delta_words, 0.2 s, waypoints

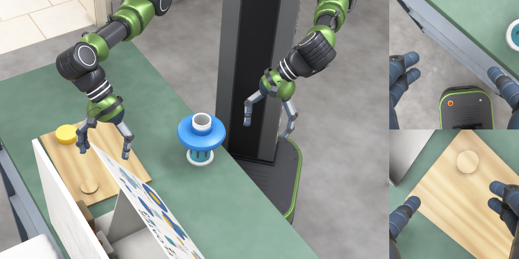R -192 1144 1040, -6 96 -28, -97 1 24, 87, tips 0 -52 146, 12 52 147, -12 51 147. L 216 1152 1138, -18 88 -43, -92 0 39, 86, tips 0 52 145, 12 -51 147, -12 -51 147. Base. Camera 2145, 2 72 70, 100 -3 0

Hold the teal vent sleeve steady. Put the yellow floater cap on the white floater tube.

R left 7 down 7 near 2 tipaway 0 open 1t500500500i500500500m500500500 L right 0 close 1t500500500i500500500m500500500 B500500500
